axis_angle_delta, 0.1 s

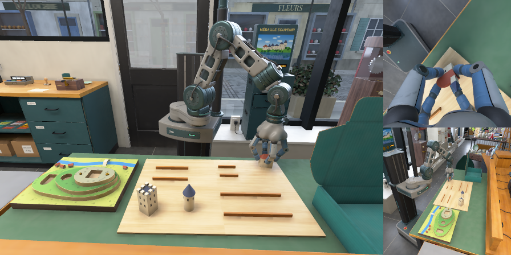R 262 442 51, 0 0 -100, 98 21 0, 27, tips 0 -23 158, 33 0 158, 0 23 157, -34 0 158. Base. Camera 976 356 476, -86 -28 -42, -32 95 1

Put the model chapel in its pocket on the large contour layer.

position: 0.0 0.0 0.0; gripper: 0.9; thumb: 0.0 2.0 -1.4; index: -4.3 0.0 -2.4; middle: 0.0 -3.1 -2.2; ring: 4.4 0.0 -2.5
base: 0.0 0.0 0.0
